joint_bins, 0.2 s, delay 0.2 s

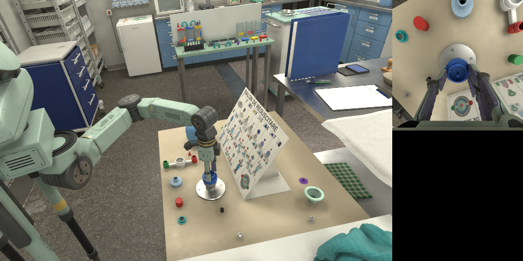R joints -49 92 82 113 85 96 153, 677 -55 94, 0 0 -100, 59 81 0, 46. Torso joints 602. Base. Camera 407 -685 767, 29 77 -57, 91 -41 -10

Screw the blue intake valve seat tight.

128 125 128 128 131 129 87 110 131 128 128 128
